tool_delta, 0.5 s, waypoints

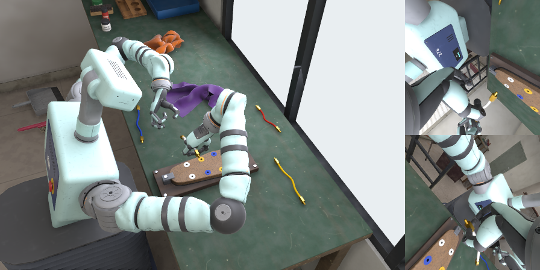R -21 875 724, -6 99 16, -93 0 -37, 3, tips 16 27 91, 15 48 91, 5 38 53. L -105 909 880, 64 41 -65, 77 -25 59, 22, tips 13 -15 90, 13 -64 91, 5 -36 62. Base. Camera 1084, 0 74 67, 100 0 0

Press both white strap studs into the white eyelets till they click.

R501500500500500500497t500512494i502490494m500500500 L507506564507496504497t500497500i500504500m500500499 B500500500
